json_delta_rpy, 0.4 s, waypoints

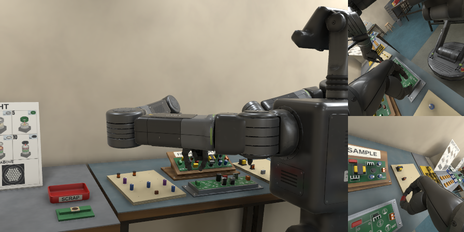R 489 -87 883, 0 1 -100, 71 -70 -1, 5, tips 15 31 124, 16 59 125, 7 45 63, -10 42 56, -22 42 51. L 431 175 895, -1 -1 -100, 34 94 -1, 11, tips 15 -29 124, 15 -65 125, 6 -44 74, -10 -40 66, -22 -39 60. Camera -658 727 1301, 90 -38 -19, -38 -92 6

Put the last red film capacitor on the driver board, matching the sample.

{"right": {"position": {"x": -24.6, "y": 100.0, "z": -0.3}, "rotation": {"roll": 0.7, "pitch": 0.4, "yaw": 25.9}, "grip": 0.00, "thumb": {"thumb_x": 1.9, "thumb_y": 16.9, "thumb_z": -5.5}, "index": {"index_x": 2.6, "index_y": -16.6, "index_z": -6.4}, "middle": {"middle_x": 0.0, "middle_y": 0.1, "middle_z": 0.0}, "ring": {"ring_x": -0.2, "ring_y": -0.5, "ring_z": 0.6}, "little": {"little_x": 0.5, "little_y": -0.4, "little_z": 0.3}}, "left": {"position": {"x": -0.3, "y": 82.3, "z": -10.1}, "rotation": {"roll": 0.3, "pitch": 0.0, "yaw": 15.6}, "grip": 0.12, "thumb": {"thumb_x": 0.1, "thumb_y": 0.3, "thumb_z": 0.0}, "index": {"index_x": 0.1, "index_y": -0.7, "index_z": 0.0}, "middle": {"middle_x": -0.1, "middle_y": 0.0, "middle_z": 0.0}, "ring": {"ring_x": 0.0, "ring_y": -0.1, "ring_z": 0.4}, "little": {"little_x": 0.4, "little_y": 0.0, "little_z": 0.4}}}
